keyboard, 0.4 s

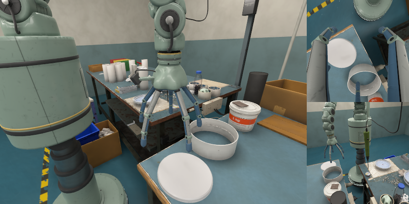R 37 250 369, -1 100 3, 73 -1 68, 182, tips 0 -100 191, 96 -31 191, 59 82 191, -59 81 191, -95 -31 191. Camera 363, -2 40 92, 100 4 0

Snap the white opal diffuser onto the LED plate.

> d28 f19 s66 q3
